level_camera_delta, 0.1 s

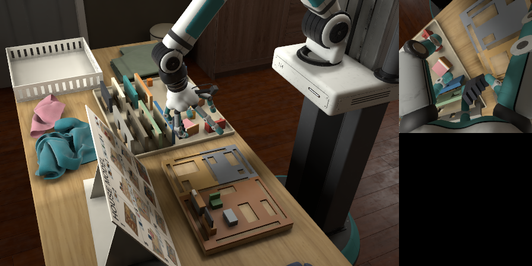R 1 736 1043, 28 95 16, -83 32 -45, 106, tips 0 -78 146, 119 -38 122, 32 42 146, -31 41 147, -35 -12 147. Base. Camera 867, 2 60 80, 100 -3 0

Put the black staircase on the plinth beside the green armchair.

R520500465500463500497t500500500i500500500m497499500r503499500l499501500 B500500500
